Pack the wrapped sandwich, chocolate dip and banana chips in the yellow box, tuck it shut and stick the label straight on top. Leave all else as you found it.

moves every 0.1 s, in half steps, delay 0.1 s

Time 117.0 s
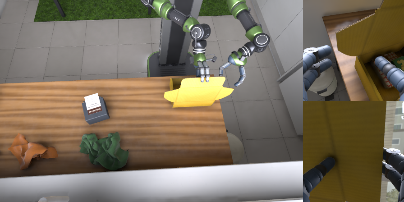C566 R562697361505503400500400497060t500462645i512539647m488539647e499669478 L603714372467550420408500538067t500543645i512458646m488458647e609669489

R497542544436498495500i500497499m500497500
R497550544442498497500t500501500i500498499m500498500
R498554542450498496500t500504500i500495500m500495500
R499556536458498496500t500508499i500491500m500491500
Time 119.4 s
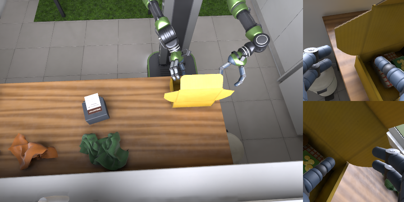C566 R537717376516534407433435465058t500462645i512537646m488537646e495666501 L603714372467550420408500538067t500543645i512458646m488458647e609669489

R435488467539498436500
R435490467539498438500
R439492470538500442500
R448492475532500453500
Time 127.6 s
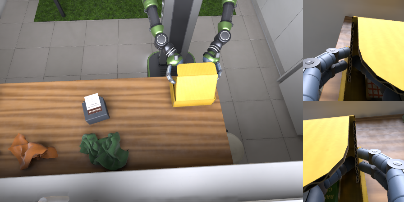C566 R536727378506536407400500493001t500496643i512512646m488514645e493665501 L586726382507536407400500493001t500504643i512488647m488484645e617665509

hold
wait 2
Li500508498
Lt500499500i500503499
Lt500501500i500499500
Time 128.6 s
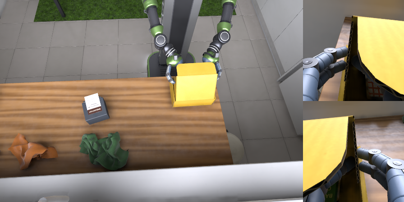C566 R536727378506535407400499493000t500496643i512512646m488515645e493665501 L586727382507536407400500492008t500507643i512483647m488481645e617665509

Lt500523502i500482499m500482501
Lt500520502i500485500m500487501
Li500492500m500494501
Li500499500m500501500
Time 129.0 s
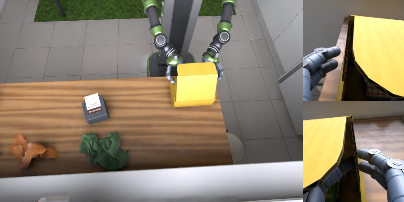C566 R536727378506535407400499493000t500496643i512512646m488514645e493665501 L586727382507536407400500493045t500529645i512468646m488466646e617665509

Lt500502500m500503500
hold
L500500502t500501500
L501500504
L499500516
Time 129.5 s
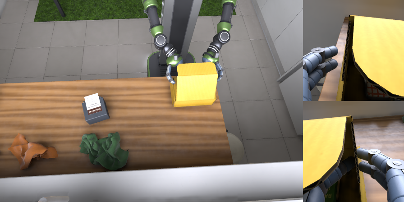C566 R536727378507535407400499493000t500496643i512512646m488514645e493665501 L586727382507536407400500492047t500532645i512468646m488468646e617665509

L498500530
Rt500503499 L493498554499508494500
L490492573500516488500
L483480586498530477500
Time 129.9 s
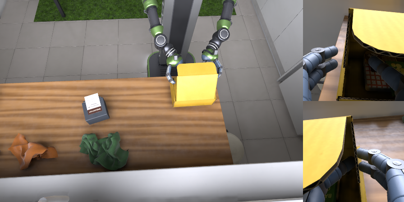C566 R536727378507535407400499493000t500496643i512512646m488514645e493665501 L585727390504536407400503497047t500532645i512468646m488468646e619663515

L478466591498542469500
L474454582498554461500
L468444569500560457500
L463432544501562453500
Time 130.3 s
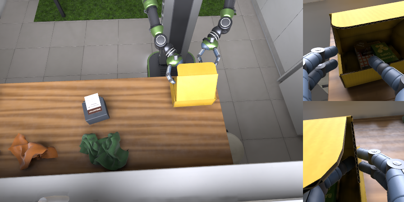C566 R536727378507535407400499493000t500496643i512512646m488514645e493665501 L580719405484536408407525526047t500532645i512468646m488468646e619657528

Ri500491497 L459420520499562453500
Rt500504498 L458414496499562453500
L459416480499562453500
L460432455499560453500
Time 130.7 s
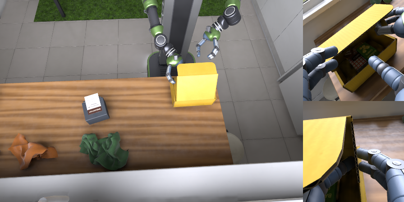C566 R536727378507535407400499493000t500496643i512512647m488514645e493665501 L572705407462544419434549557047t500532645i512468646m488468646e618658526

L460450435499560453500
L461470417501560455500
L465486409502558458500
L470504423505546466500
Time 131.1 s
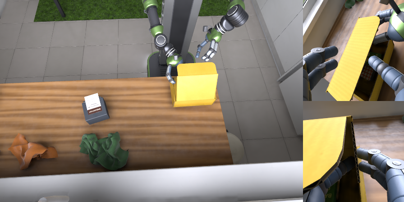C566 R536727378506535407400499493000t500496643i512512647m488514645e493665501 L565698394449556435475562574047t500532645i512468646m488468646e615667501

L479520443507534475500
L488532469511520486500
L494538487513510494500
L500536498513502498500
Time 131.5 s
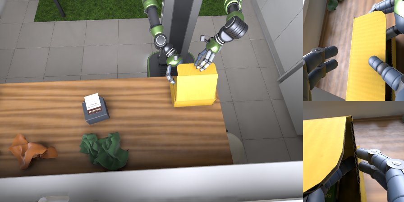C566 R536727378507535407400499493000t500496643i512512647m488514645e493665501 L562703387446566448494559580047t500532645i512468646m488468646e611669485

L500528500510500500500
L500516500
hold
Lt500502500
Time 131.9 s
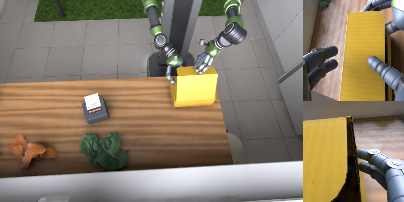C566 R536728378506536407400499493000t500496643i512512647m488514645e493665501 L562707387446568451494556583046t500531645i512468646m488468646e611669483

hold
Lt500503501
Rt500503499i500492498
Rt500501500i500497499 Lt500503501
Rt500499500i500501500m500501500
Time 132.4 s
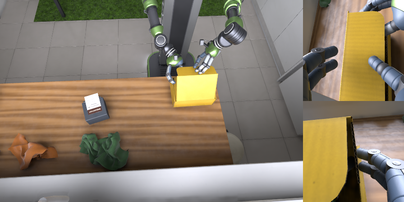C566 R536727378506536407400499493001t500495643i512512647m488514645e493665501 L562707387446568451494556583047t500533646i512468646m488468646e611669483

Rt500498500i500502500m500502500
Rt500497500i500503500m500504500
R500500502t500496500i500504500m500505500
Rt500485501i500510500m500511501
Rt500482502i500511500m500512501 Lt500502500
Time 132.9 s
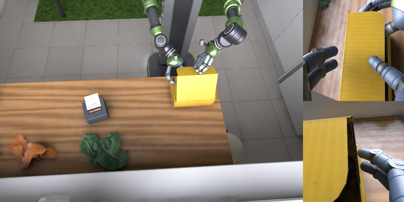C566 R536728378507536407400499493013t500489644i512518647m488520645e493665501 L562707387446568451494555583048t500533646i512468646m488468646e611669483

Rt500485502m500508501
Rm500502501
Rm500499501
Rt500498500 Lt500501500
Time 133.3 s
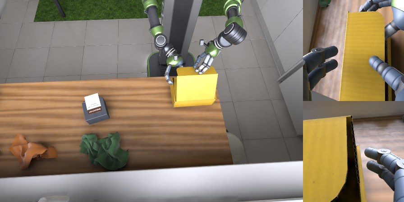C566 R536728378507536407400499493035t500474645i512526647m488527647e493665501 L562707387446568451494556583048t500533646i512468646m488468646e611669483

R501498504
R500500512
R499500524
R495504538499496504500
R493504547500492510500
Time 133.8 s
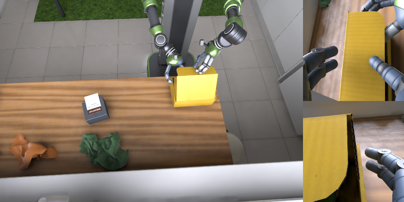C566 R536728381507536407400499493036t500473645i512526647m488526647e492665504 L562707387446568451494555583048t500533646i512468646m488468646e611669483

R488506542498482522500
R483504525495472534500 Lt500501500
R480506510495462546500 Lt500500499
R476506497496458552500 Lt500500499
